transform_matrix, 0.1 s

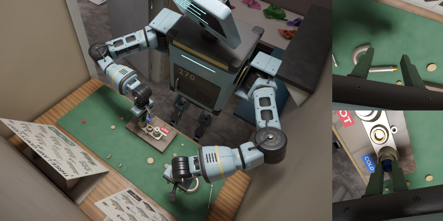R 325 -152 129, 0 0 -100, 99 -12 0, 16. L 520 186 143, 0 0 -100, 4 -100 0, 50. Base. Camera 785 245 1058, -51 -29 -81, -57 82 7
right matrix: 0.115 0.993 0.004 0.325 0.993 -0.115 -0.004 -0.152 -0.003 0.005 -1.000 0.129; gripper: 0.016
left matrix: 0.999 0.043 0.005 0.520 0.043 -0.999 -0.004 0.186 0.005 0.004 -1.000 0.143; gripper: 0.050
base: 0.000 0.000 0.000

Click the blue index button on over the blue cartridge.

right matrix: 0.115 0.993 0.003 0.325 0.993 -0.115 -0.003 -0.152 -0.002 0.003 -1.000 0.113; gripper: 0.000
left matrix: 0.999 0.043 0.004 0.522 0.043 -0.999 -0.004 0.186 0.004 0.004 -1.000 0.143
